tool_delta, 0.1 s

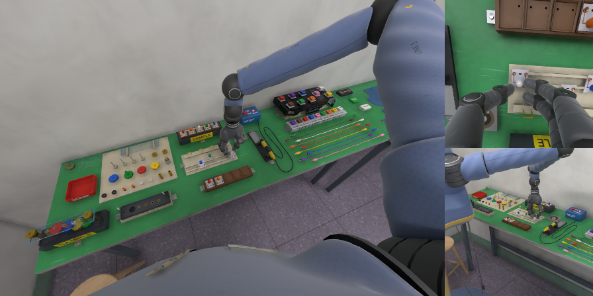R 43 686 521, 0 100 0, -93 0 -36, 16, tips 0 -20 177, 15 19 178, -15 18 178. Base. Head -5 52. Camera 730, 0 79 61, 100 0 0

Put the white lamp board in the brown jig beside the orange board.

R500500508500500499498t500502500i500498500m500498500 B500500500
